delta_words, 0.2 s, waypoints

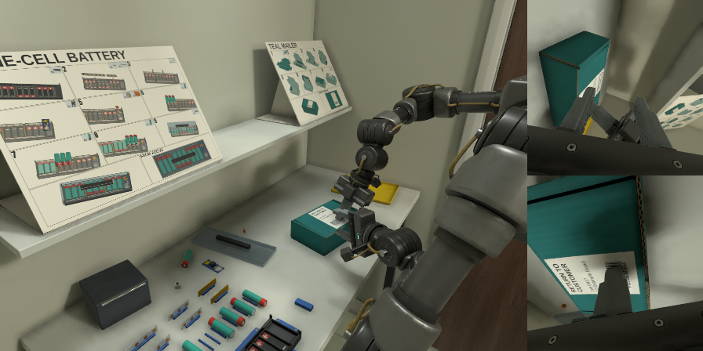R 243 535 922, -36 93 -1, 66 25 -71, 0. L 209 479 794, -41 23 88, -16 -97 18, 50. Base. Camera 613, 0 39 92, 100 0 0

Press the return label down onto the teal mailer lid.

R up 20 tipright 1 open 1 L left 2 down 2 away 2 tipaway 0 B500500500
